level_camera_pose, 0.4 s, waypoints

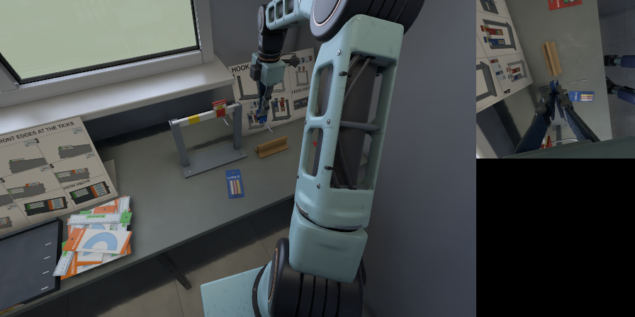R 86 493 627, 0 100 0, 42 0 -91, 5. Base. Camera 732, 0 77 64, 100 0 0
R522623407500600500542500409005 B500500500

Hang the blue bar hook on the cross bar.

R489602395499600500542500409000
